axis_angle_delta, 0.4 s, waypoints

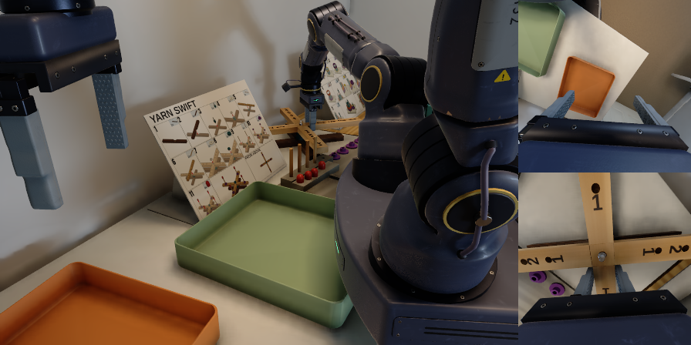R 228 -777 67, -1 0 -100, 33 -95 0, 38. L 419 324 405, 0 0 -100, 0 100 0, 110. Base. Camera 226 628 540, 12 -90 -42, -99 -12 -3

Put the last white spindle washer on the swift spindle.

right position: 0.0 0.0 0.5; rotation: -0.39 -0.92 -0.05 0.1; gripper: 4.8
left position: 0.0 0.0 0.0
base: 0.0 0.0 0.0
